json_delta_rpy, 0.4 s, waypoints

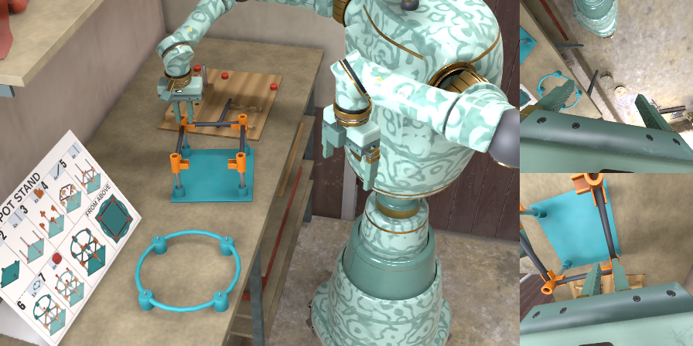R 497 -313 172, -1 -3 -100, 91 -41 0, 21. L 312 254 379, 0 0 -100, -23 97 0, 110. Base. Camera 807 1109 1228, -26 -71 -66, -93 37 -4

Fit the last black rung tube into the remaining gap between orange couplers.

{"right": {"position": {"x": -88.8, "y": -93.0, "z": -19.7}, "rotation": {"roll": 0.8, "pitch": -0.4, "yaw": -5.2}}, "left": {"position": {"x": 0.5, "y": -1.0, "z": -0.2}, "rotation": {"roll": 0.1, "pitch": 0.0, "yaw": 0.0}}, "base": {"forward": -0.1, "left": 0.0, "turn_left": 0.0}}
